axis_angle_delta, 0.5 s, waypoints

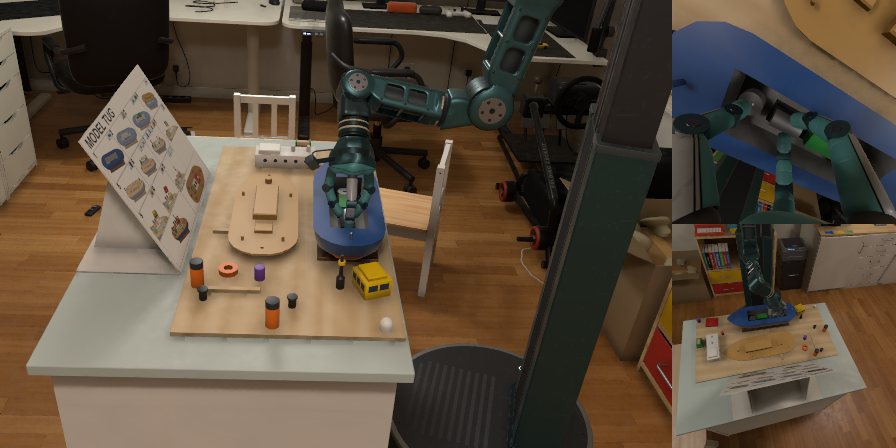R 369 174 73, -1 7 -100, 30 -95 -7, 42, tips 0 -52 153, 15 9 153, -15 9 154. Base. Camera 105 1292 716, 21 -84 -51, -96 -28 6

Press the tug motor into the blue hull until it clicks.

position: -0.1 -0.1 0.3; rotation: -0.23 0.96 0.17 0.4; gripper: 3.8; thumb: 0.0 0.0 0.0; index: -0.2 -0.1 -0.1; middle: 0.4 -0.2 -0.1
base: 0.0 0.0 0.0
